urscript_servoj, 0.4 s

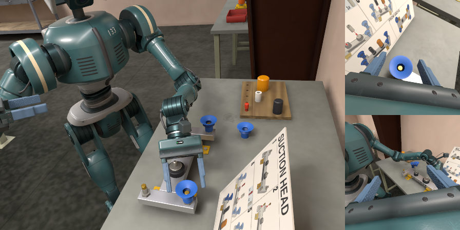R joints 2 51 37 120 -42 91 -52, 303 -274 1187, 11 98 -18, 98 -7 20, 110. L joints 52 2 -49 77 -152 61 14, 621 -86 971, 62 -47 -63, -61 -79 -2, 75. Torso joints 418. Base. Camera 984 -350 1500, -67 48 -57, 64 75 -13
servoj([0.0400, 0.8819, 0.6469, 2.0911, -0.7347, 1.5812, -0.9132]) # right
rq_move(0) # right
servoj([0.9012, 0.0385, -0.8544, 1.3509, -2.6506, 1.0589, 0.2363]) # left
rq_move(80) # left
set_torso([0.418])
set_base([0.000, 0.000, 0.0000])

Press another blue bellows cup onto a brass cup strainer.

servoj([0.9095, 0.2016, -0.7747, 1.4608, -2.5485, 1.1140, 0.1990]) # left
rq_move(78) # left
